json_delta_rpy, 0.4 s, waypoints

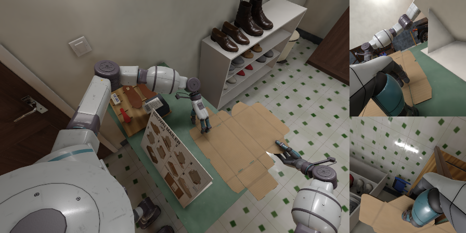R 919 -145 802, 15 99 0, -1 0 -100, 0, tips 22 46 153, 31 63 155, 6 65 154. L 645 217 830, -21 -19 -96, 4 98 -21, 68, tips 23 -14 154, 30 -102 155, 6 -102 155. Base. Camera 303 -97 1735, 26 44 -86, 79 -61 -7

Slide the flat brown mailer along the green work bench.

{"right": {"position": {"x": -14.9, "y": -44.7, "z": -0.5}, "rotation": {"roll": 0.3, "pitch": 0.2, "yaw": -2.6}, "thumb": {"thumb_x": 1.6, "thumb_y": 16.0, "thumb_z": -5.3}, "index": {"index_x": -1.3, "index_y": -11.3, "index_z": -4.7}, "middle": {"middle_x": 0.3, "middle_y": -5.4, "middle_z": -2.4}}, "left": {"position": {"x": 39.5, "y": -9.0, "z": -2.0}, "rotation": {"roll": 0.1, "pitch": -0.1, "yaw": -8.2}, "grip": 0.59, "thumb": {"thumb_x": -3.9, "thumb_y": 2.2, "thumb_z": 0.0}, "index": {"index_x": 0.0, "index_y": -0.2, "index_z": 0.0}, "middle": {"middle_x": 0.0, "middle_y": -0.3, "middle_z": 0.1}}, "base": {"forward": -0.2, "left": -0.2, "turn_left": 0.0}}
